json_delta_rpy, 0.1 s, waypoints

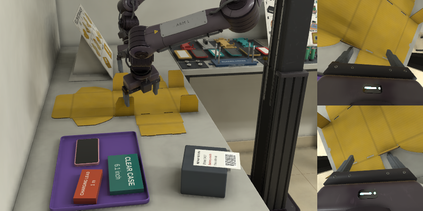R 470 -131 73, -5 49 -87, 93 -29 -22, 100. L 467 119 73, -4 -49 -87, -92 -32 22, 100. Base. Camera 580 1328 594, -13 -90 -42, -99 14 0

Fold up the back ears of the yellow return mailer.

{"right": {"position": {"x": -4.3, "y": 41.0, "z": -10.0}, "rotation": {"roll": -1.1, "pitch": 0.2, "yaw": 0.2}}, "left": {"position": {"x": 4.3, "y": -41.0, "z": -10.0}, "rotation": {"roll": 1.1, "pitch": -0.3, "yaw": -0.2}}, "base": {"forward": 0.5, "left": -0.7, "turn_left": 0.0}}
